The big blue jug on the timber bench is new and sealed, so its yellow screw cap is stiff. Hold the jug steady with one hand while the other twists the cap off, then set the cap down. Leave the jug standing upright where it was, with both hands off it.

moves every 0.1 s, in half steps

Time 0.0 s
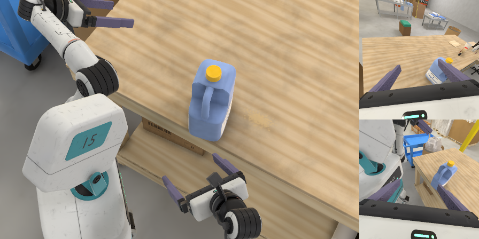C563 R504790368461561569589505546128e517804272 L455789488581549531551464422128e449755410

R500500500500500500496 L500500500500500500496
R496508508500502500500 L517502499503504503500
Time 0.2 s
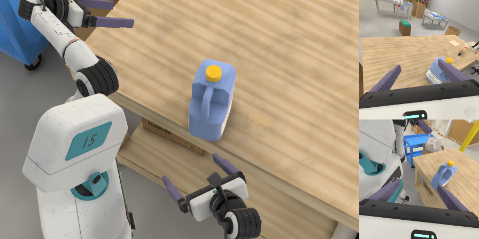C563 R504790368461561569589505545128e517804272 L456789488581549531551464422128e449755410

R493520524500506500487 L543504499504512507489
R489534543499510498500 L576508497506522513500
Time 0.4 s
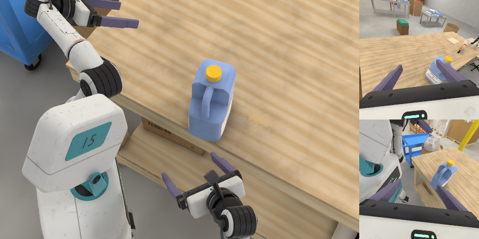C563 R503793371463561570590505543115e517805272 L462789488581552527548468418117e451756410

R484546560499512498482 L606514496510534518491e553526508
R483554568499516498500 L620516492514542520500
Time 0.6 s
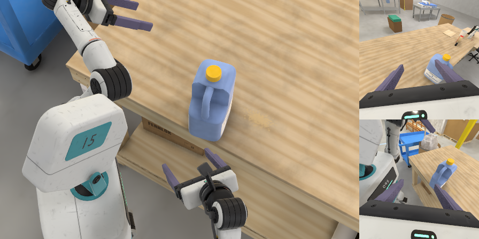C563 R501798378467562572592505538106e517806273 L474791487580557517537475411108e457759410

R486556571499518498490 L622516488514546520489
R486556571500518497500 L618516480514552517500e520510509
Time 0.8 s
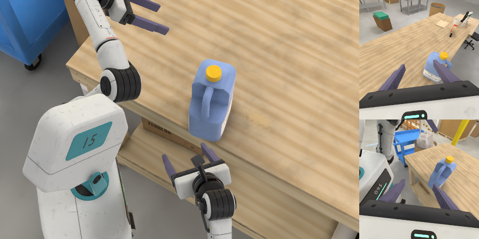C563 R500804386473563573595504532096e518806275 L488793485577563506522482404097e462762412

R489556571500520497488 L617518476514556517489e496496514
R492554572502522499500 L608518471514560514500e488490523
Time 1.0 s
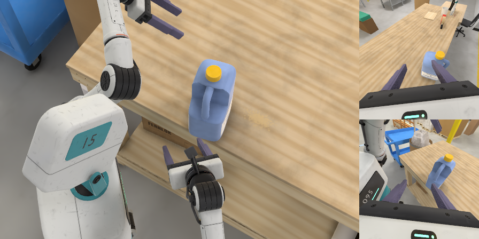C563 R499811394479563575597503524084e519805277 L501795482573568492501488401086e462761413

R497554572502522499486 L594518467513564510494e486488537
R503554573502524499500 L579516464512566505500e482486548
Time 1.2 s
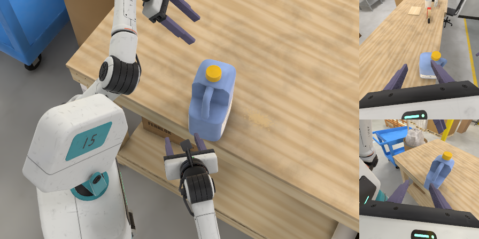C563 R499817402486563577599503516070e520804281 L510797478566572478477492403080e461760417

R508552573503528497494 L564514461510566502500e489492553
R518550573503530497500 L544512456507566499500e489496556
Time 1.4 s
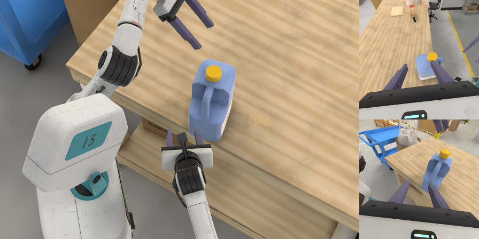C563 R500822410495562578600502505064e520802285 L517799473558573465453494412080e460760423

R530548571503534497500 L529514453506566498500e492500556
R540542565505536496500 L514512455503562495500
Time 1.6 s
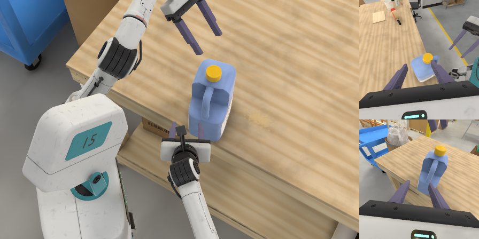C563 R503828418505561579600501493064e521798292 L519800468548574452433496426080e459760429

R550530555507534496500 L501510458501556492500
R550518539507530496500 L494508464498544491500
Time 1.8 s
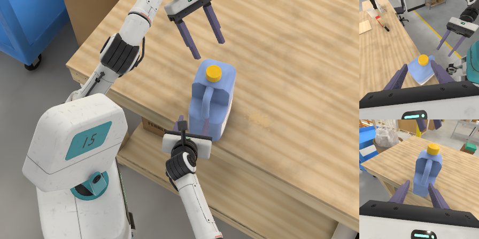C563 R509831423515559579598500481064e521796297 L519802464540572444419499441080e460761433

R542510523506524498500 L493504472498532494500
R527504511504514499500 L494502484497518497500
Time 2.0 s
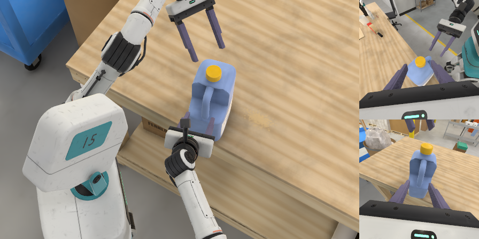C563 R513832425522557579596500473064e521796300 L518802461535571439413500450080e461762435

L498500494499506498500e494498508
L500500500
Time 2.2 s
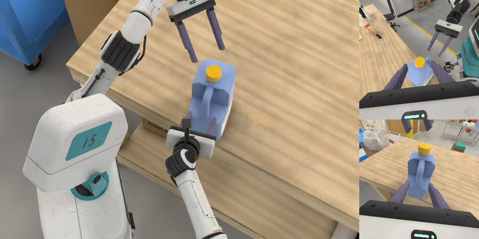C563 R514832425523557579596500472064e521796300 L518802461535571438413500451080e460761436

hold
R500500500500500500484 L500500500500500500486
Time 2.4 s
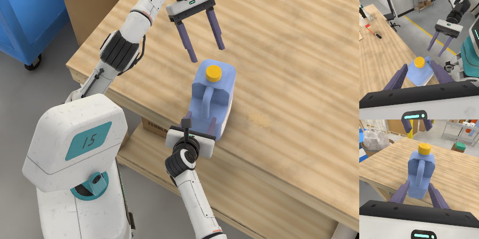C563 R513832425523557579596500472064e521796300 L518802461535571438413500451080e460761436

R502506509 L503504497500504500500
R505516522 L506512492500510500500
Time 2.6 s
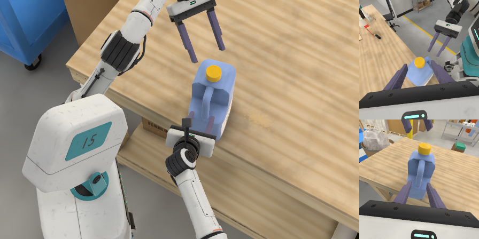C563 R514833427523557579596500472048e521797301 L518803460533571438412500453078e460762436

R508526532 L510518487500518500500e507508515
R512532540499502498500 L512522483500522500500e507510521
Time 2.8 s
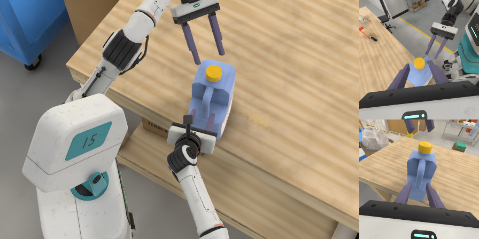C563 R515836431523557579596500472048e522798304 L520805458528571435408500460066e461763438

R511532545e501510543 L512524480500522500500e508510519
R511532545500500500500e500512541 L511526478500522500500e510512515
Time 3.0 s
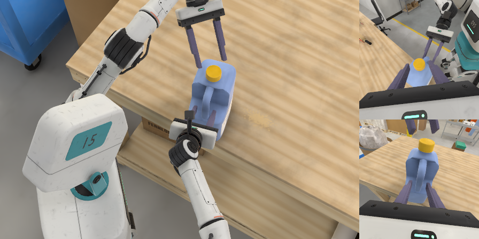C563 R516839436523558578596499472048e522799310 L521808456523571433405500468066e462764440

R511526535 L510528474500522500500e514512507
R508518522500500500469 L508530472500518500500
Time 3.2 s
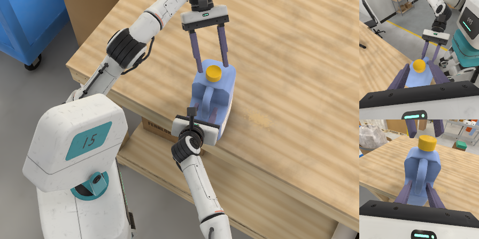C563 R517842439523558578596500472048e522801313 L522811453517571431403500476066e463765441

R503506510 L507524476500512500500
L503514485
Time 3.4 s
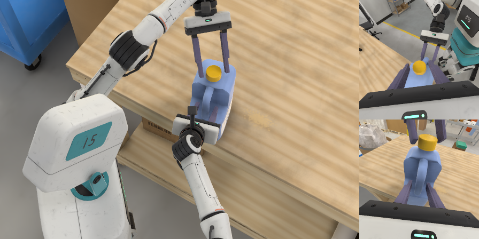C563 R518843440523558578596500472037e522801315 L523813451514571431402500480066e465766440

R500500500 L499506493
L500502497500500500500
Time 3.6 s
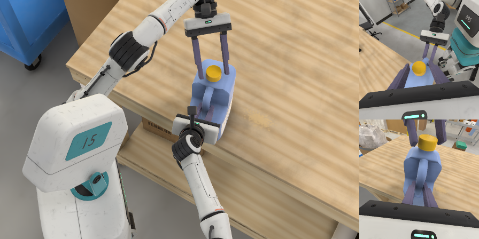C563 R518843440523558578596500472024e522801315 L522814450514571431402500480066e465766439

hold
hold
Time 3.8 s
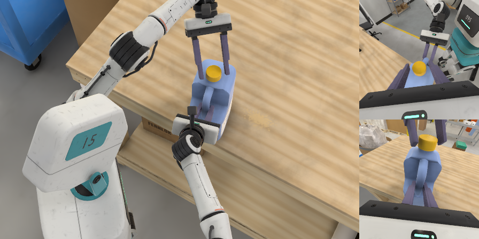C563 R518843440523558578596500472024e522801315 L523814450514571431402500480066e465766439

hold
R500500500500500500490
hold
hold
L500500500500500500492
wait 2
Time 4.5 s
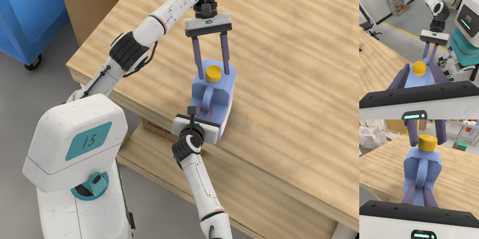C563 R518843440523558578596500472024e522801315 L523814450514571431402500480066e465766439

hold
L500498500500500500477
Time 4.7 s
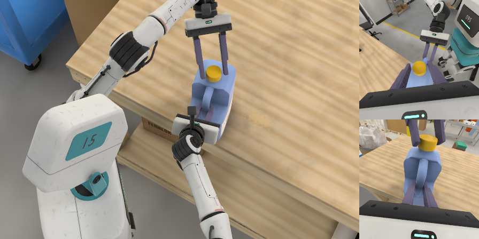C563 R518843440523557578596500472024e522801315 L523814450514571431402500480058e465766439

hold
hold
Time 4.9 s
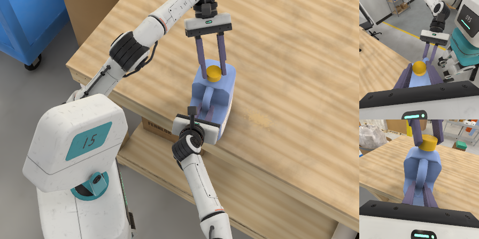C563 R518843440523557579596500472024e522801315 L523814450514571431402500480046e465766439

hold
hold
L500500500e491494508
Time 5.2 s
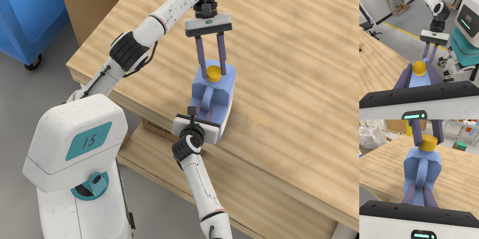C563 R518843440523557579596500472024e522801315 L523814450514571431402500480046e465766439

Le484492516
R500500500500500500500 Le481492515
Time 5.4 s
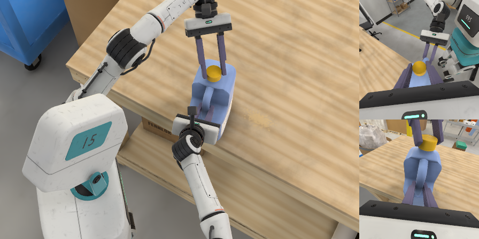C563 R518843440523557579596500472024e522801315 L523814450514571431402500480046e464765440

L501500502500494500500
L501500502500484500500e496490480
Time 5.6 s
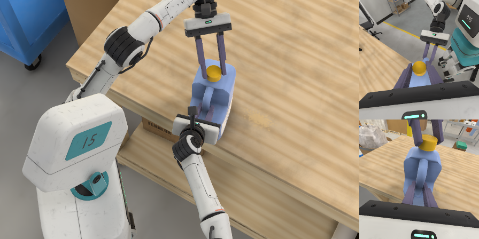C563 R518843440522557579596500473024e522801315 L523814450515571431402500478046e462764441

L504498502500466500500
L507498502500444500500
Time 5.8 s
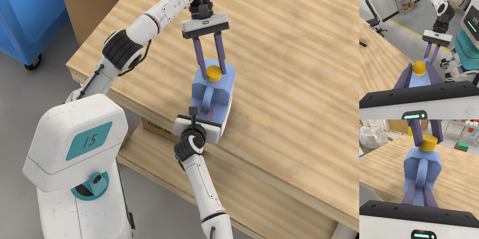C563 R518843440521558579597500474024e522802314 L523814450524571433406500466046e461763438

L508498504500432500500
L508498504500430500500e454466416
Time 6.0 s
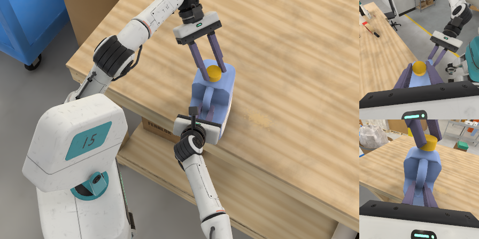C563 R518843440522558579596500473024e522802314 L524814451540571442417500444046e457758430

L509498505500432500500e459476412
L507498505500436500500e471486408
